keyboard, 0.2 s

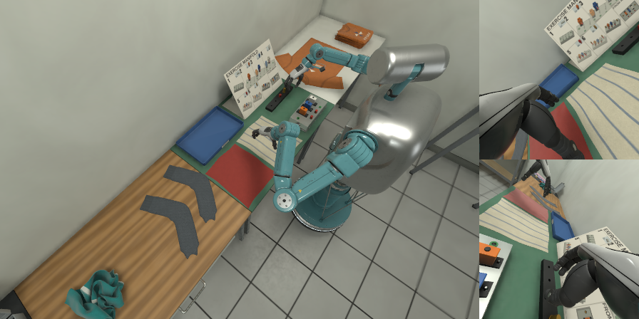R 303 923 1008, -7 100 -4, -92 -8 -38, 39, tips 15 20 124, 24 73 125, 6 74 125. L 117 906 606, 0 100 0, 78 0 -62, 96, tips 15 12 123, 21 -106 124, 4 -106 125. Base. Camera 1064, -1 87 49, 100 1 0

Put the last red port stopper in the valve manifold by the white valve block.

R> a33 f12 w27 e4
